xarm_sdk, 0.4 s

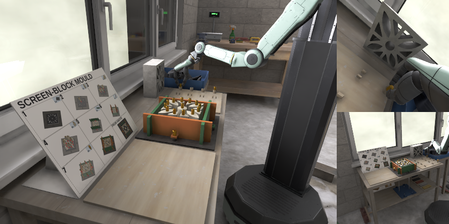R 234 -646 53, -4 -3 -100, 59 -81 0, 4, tips 19 38 149, 21 70 151, 8 52 89, -13 49 79. Base. Camera 1216 416 466, -59 -71 -40, -77 63 2
arm.set_servo_cartesian([234.0, -646.5, 53.1, 179.8, 3.1, 36.3])
arm.set_gripper_position(28)
arm.move_thumb(19.5, 38.2, 148.9)
arm.move_index(21.3, 70.0, 150.7)
arm.move_middle(8.1, 52.1, 89.1)
arm.move_ring(-13.4, 48.6, 79.1)
base.move(0.0, 0.0, 0.0)

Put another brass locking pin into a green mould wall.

arm.set_servo_cartesian([233.9, -646.5, 57.4, 179.8, 3.1, 36.3])
arm.set_gripper_position(0)
arm.move_thumb(20.6, 51.1, 145.4)
arm.move_index(23.3, 59.0, 146.7)
arm.move_middle(8.2, 52.3, 82.0)
arm.move_ring(-13.4, 48.7, 73.7)
base.move(-0.1, 0.0, 0.0)
